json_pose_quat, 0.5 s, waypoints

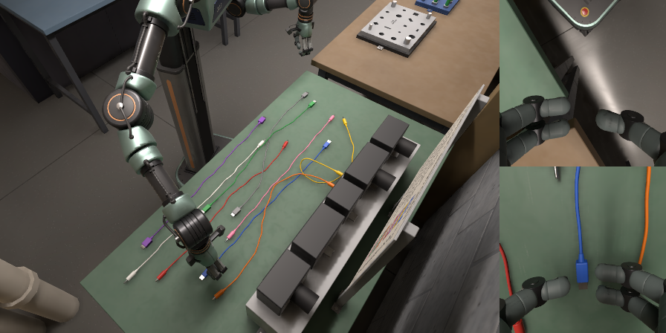R 315 -714 42, 4 -4 -100, 94 -33 5, 22, tips 0 -20 129, 12 19 131, -12 19 130. L 333 279 90, 0 0 -100, -64 77 0, 23, tips 0 21 129, 12 -19 130, -12 -19 130. Base. Camera 541 -941 954, -20 53 -82, 94 33 -2
{"right": {"position": [0.315, -0.714, 0.042], "rotation": [0.029, 0.815, 0.579, 0.002], "gripper": 0.022, "thumb": [0.000, -0.020, 0.129], "index": [0.012, 0.019, 0.131], "middle": [-0.012, 0.019, 0.130]}, "left": {"position": [0.333, 0.279, 0.090], "rotation": [0.000, 0.343, -0.940, 0.001], "gripper": 0.023, "thumb": [0.000, 0.021, 0.129], "index": [0.012, -0.019, 0.130], "middle": [-0.012, -0.019, 0.130]}, "base": [0.000, 0.000, 0.000]}

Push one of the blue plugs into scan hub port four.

{"right": {"position": [0.315, -0.718, 0.009], "rotation": [0.028, 0.813, 0.581, 0.002]}, "left": {"rotation": [0.001, 0.344, -0.939, 0.002], "index": [0.012, -0.020, 0.131], "middle": [-0.012, -0.020, 0.131]}}
